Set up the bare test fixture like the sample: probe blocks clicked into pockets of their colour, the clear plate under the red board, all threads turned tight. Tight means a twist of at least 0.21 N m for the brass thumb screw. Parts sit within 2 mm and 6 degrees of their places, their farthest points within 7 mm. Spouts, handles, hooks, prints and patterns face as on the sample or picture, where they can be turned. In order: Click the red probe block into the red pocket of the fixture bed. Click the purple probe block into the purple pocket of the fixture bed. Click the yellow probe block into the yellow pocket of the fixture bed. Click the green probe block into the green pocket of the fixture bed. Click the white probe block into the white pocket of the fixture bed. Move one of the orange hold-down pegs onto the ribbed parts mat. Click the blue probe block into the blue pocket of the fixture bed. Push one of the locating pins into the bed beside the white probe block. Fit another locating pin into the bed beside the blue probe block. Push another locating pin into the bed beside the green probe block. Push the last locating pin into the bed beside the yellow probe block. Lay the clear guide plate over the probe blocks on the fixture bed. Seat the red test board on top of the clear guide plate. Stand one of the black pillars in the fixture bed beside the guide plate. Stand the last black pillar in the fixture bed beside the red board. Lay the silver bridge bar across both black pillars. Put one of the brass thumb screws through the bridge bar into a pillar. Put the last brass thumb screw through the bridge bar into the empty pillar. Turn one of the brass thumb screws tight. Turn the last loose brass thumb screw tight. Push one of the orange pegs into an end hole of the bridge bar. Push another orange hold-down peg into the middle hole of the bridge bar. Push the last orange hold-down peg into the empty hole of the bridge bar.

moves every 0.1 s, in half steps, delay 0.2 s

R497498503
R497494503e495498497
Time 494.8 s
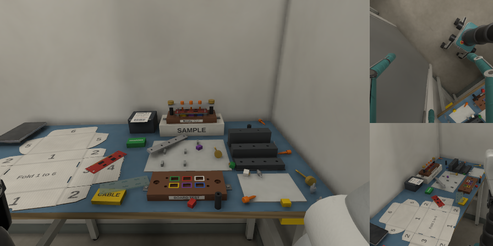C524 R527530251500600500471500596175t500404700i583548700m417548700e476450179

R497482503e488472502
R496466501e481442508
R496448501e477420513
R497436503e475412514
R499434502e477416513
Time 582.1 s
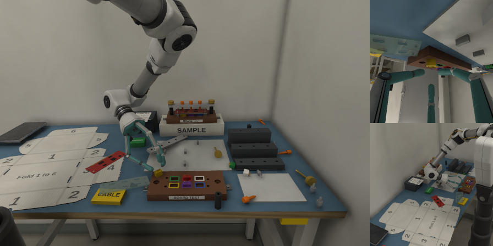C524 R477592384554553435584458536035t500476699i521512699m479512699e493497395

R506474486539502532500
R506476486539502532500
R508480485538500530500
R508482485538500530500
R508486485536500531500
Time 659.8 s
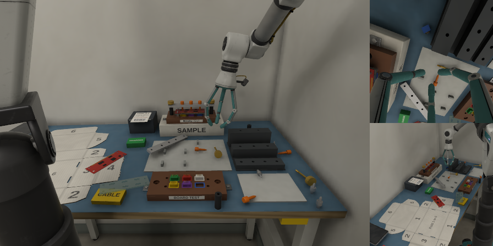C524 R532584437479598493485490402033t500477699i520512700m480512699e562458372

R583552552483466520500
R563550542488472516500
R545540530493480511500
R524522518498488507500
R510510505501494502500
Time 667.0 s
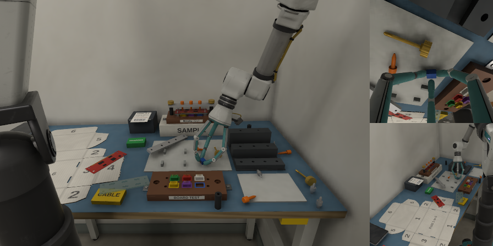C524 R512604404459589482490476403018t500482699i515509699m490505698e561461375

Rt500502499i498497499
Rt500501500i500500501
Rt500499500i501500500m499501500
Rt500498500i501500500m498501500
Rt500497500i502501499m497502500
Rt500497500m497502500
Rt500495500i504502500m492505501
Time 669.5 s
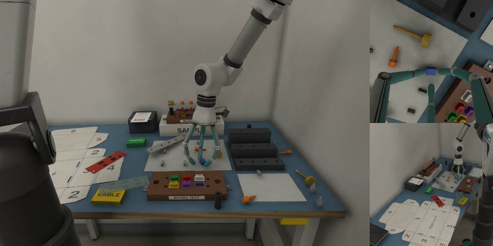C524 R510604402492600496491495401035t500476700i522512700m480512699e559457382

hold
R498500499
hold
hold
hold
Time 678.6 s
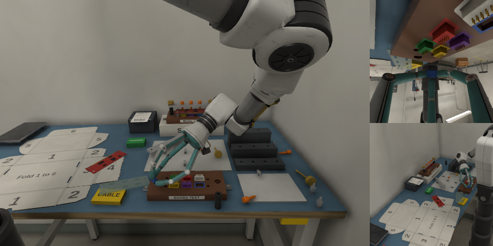C524 R476593366429548449530455416015t500484699i515509699m493505697e537502333

hold
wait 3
R499498498
R501496498
hold
hold
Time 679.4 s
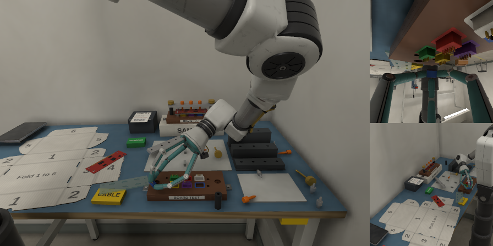C524 R476595366428546449532456416015t500484699i515509699m493505697e536504334

R498498499
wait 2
R497502497504500499500
R495506497506498498500
R495510497508498498500
R496512499508498498500
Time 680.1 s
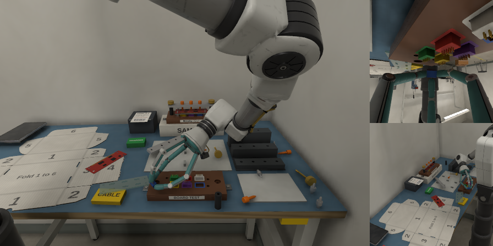C524 R476596366428547449531457415015t500484699i515509699m493505697e536504334

R498512499
R499510498504500499500
R500506500
R500502500
R500500500501500498500
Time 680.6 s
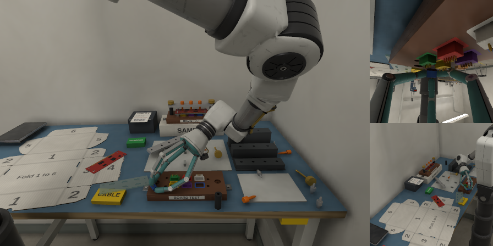C524 R476598366429550450532460414015t500484699i515509699m493505697e536504334

hold
hold
hold
Rt500505499i494492498m501499500
Rt500499500i500500501m500499500
Ri501500500m499501500
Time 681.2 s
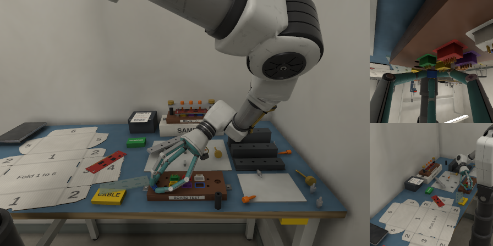C524 R476599366429550451532460414015t500484699i515510699m493505697e536504334

Rt500498500i501500500m498501500
Rt500498500i502500499m498501500
Rt500497500i503501500m497501500
Rt500493500i507502499m491505501
Rt500495500i505502500m490505502
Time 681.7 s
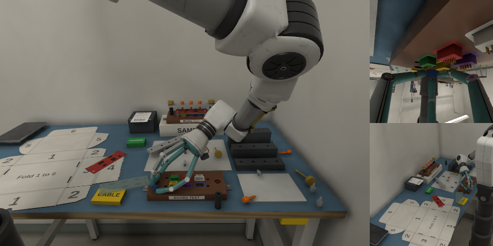C524 R476599367429551451531460414020t500481700i516511700m491506697e536504334

Ri503501500m492505502
Rt500499500i503500501m495503502
hold
hold
R500490500501500498500i504500501
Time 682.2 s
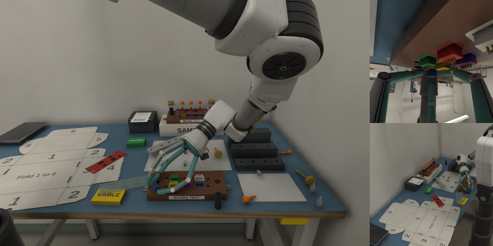C524 R476599367429551451531460414035t500475699i520513699m480512699e536504334

R502482501505500494500t500501500i501499500m501499500
R501468502509500487500i501499500m500499500
R498460499515500479500
R494456495520500471500i499500500
R491456492527500465500
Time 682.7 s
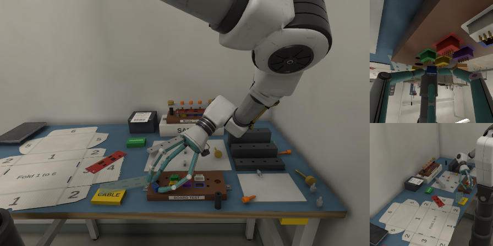C524 R477596367432555452530461413036t500476699i522512700m479512700e537501333

R487460491530500460500
R484464490530500460500
R484470490530500460500
R484474488530500460500
R484478488529500458500
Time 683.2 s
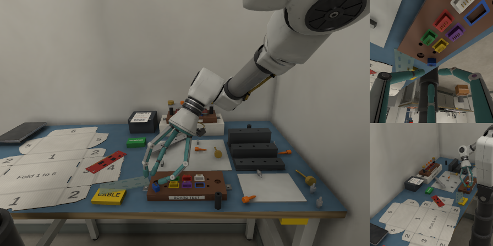C524 R476590367450579465521471407035t500476699i521512700m479511700e543487324

R481482487529500458500
R482488489529500458500
R482492489529500458500
R484494490528500460500
R486496489526500463500
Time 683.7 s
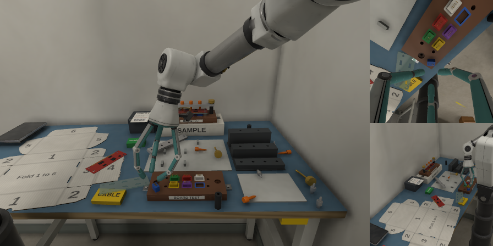C524 R475588365476596483515486402035t500476699i521512700m479511700e545479319

R489498493522500468500
R490498495518500476500
hold
hold
hold
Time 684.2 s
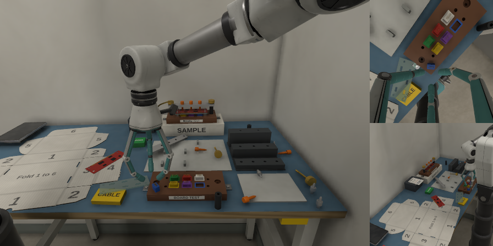C524 R475588365498600499513499401035t500476699i521512700m479511700e544481321

hold
hold
R498510499500504500500
R498522499500508500500
R496536501500510500500
R496544501500512500500e497512511
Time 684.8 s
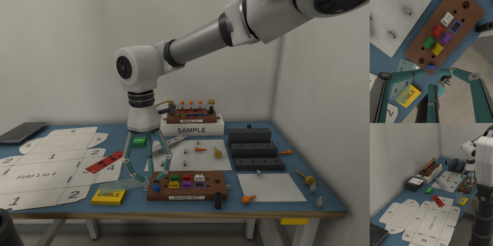C524 R475589365500600500512500401035t500476699i521512700m479511700e544482322

R498544501
R498538501502508499500
R498530499
R497520497
hold
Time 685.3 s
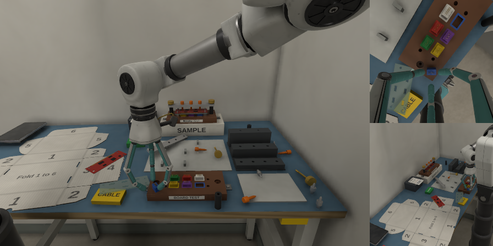C524 R475598366500600500505500400035t500476699i521512700m479511700e543485325

hold
hold
R498498499
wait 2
Rt500505500i495497500m505498500
Rt500510500i491495500
Rt500505500i496497500m505498500
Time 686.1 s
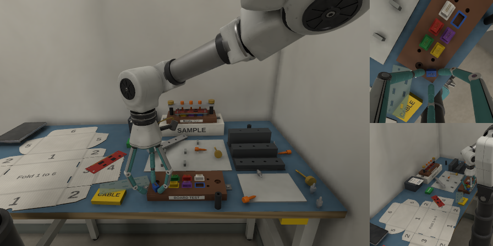C524 R475600366500600500504500400035t500476699i521512700m479511700e543487325

Rt500499500i500499500m505497500
Rt500503499i496496498m503498499
Rt500509498i490494497m507496497
Rt500513496i486492495m511494495
Rt500512496i486490495m510494496
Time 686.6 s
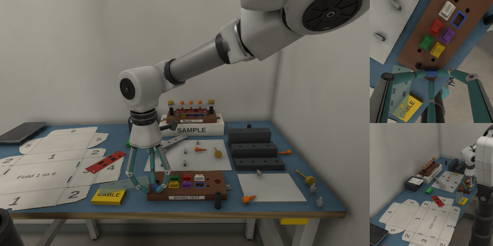C524 R475600366500600500504500400021t500482700i516510700m487508699e543487325

R499494498500498500500t500511497i488486495m507496498
R502486499500496500500i489484495
R508476500500488500500i490484495
R519468501500480500500m503499499
R532466501501468498500
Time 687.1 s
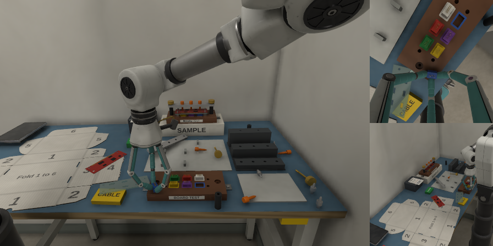C524 R475599366500600500506500400012t500484699i512511699m495502696e543486325

R542468502502458499500i490484495m503500499
R553472503504452499500
R560478505504450499500i491483495
R564484506504450499500
R566490505501448498500
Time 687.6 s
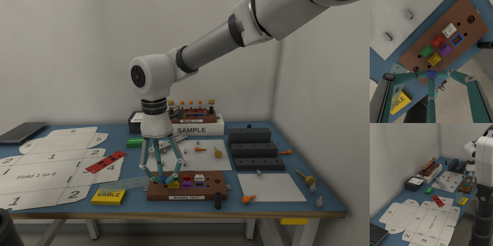C524 R483593366500600501531501405012t500484699i513511700m496503696e545479319

R568496505501448498500
R568500505503448497500
R566506503503448497500
R561508502503448497500t500512496i490483494m501500499
R553514503503452497500
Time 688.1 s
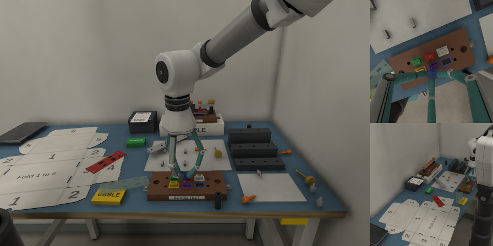C524 R497592368501600503563502422012t500484699i514510700m496503696e545470311

R545520503501458498500
R532524501502468499500
R519526501502478499500
R508520500502488499500
Ri488484494m500500501
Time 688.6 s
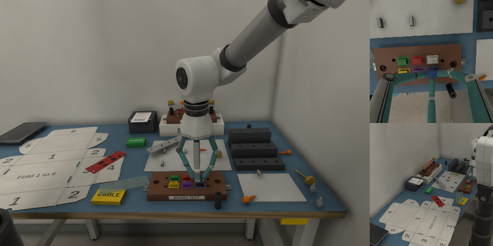C524 R508596369501600505583502444013t500484699i515509700m497503695e545467308

hold
Ri487485494m502498499
hold
Rm501499499
hold
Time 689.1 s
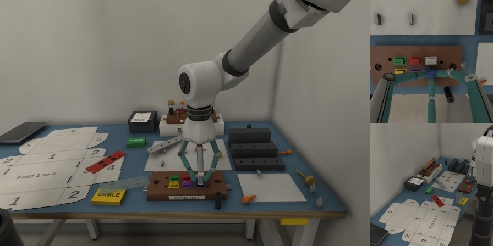C524 R509598369501600505585502447012t500484699i515509700m497503696e545468308

R495500497498500499500
hold
R495502497495500497500
R495504497
R495504497
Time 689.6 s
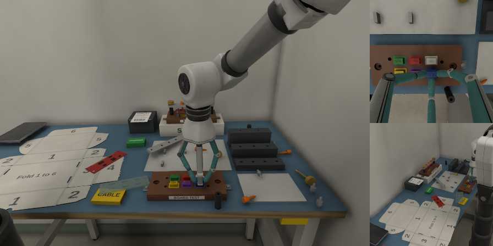C524 R508598368501600504585501447012t500484699i515510700m497503695e545468309

R495506497498500499500
R497506497
R497506497m501500500
R497506497
hold
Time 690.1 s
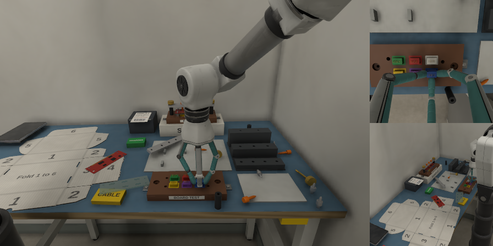C524 R508600368502600502585499447012t500484699i515510700m497503695e545470310

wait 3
R498500499
Rt500506498i494492497
Rt500500501i500500501m500499500
Rt500499500i501500500m499501500
Rt500498500i502501500m498501500
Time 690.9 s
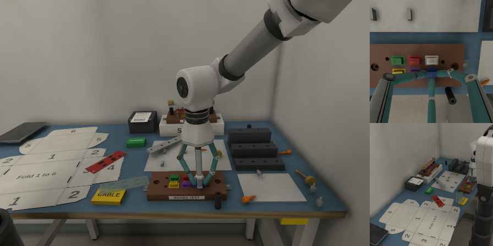C524 R508601368502600502585499447013t500484699i515510700m497503696e545471311

Rt500498499m497502500
Rt500497500i503501500m497502500
Rt500494500i505502500m491505502
Rt500493501i506501500m490505503
Rt500492501m490505503
